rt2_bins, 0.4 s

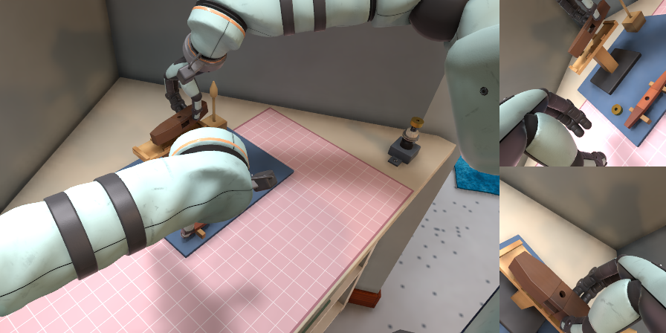R 653 -47 148, -14 -6 -99, 98 16 -15, 21, tips 13 21 104, 20 55 105, 6 55 105. L 477 88 122, 0 0 -100, -100 1 0, 30, tips 13 -18 104, 18 -60 105, 4 -61 105. Camera 168 254 566, 52 -50 -69, -64 -77 7

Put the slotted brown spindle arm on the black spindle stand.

0 131 138 122 127 131 125 235 129 128 129 128 128 128 128 128 128 128 128 128 128 128 128 160 128 128 128 128 128 128 128 128 128
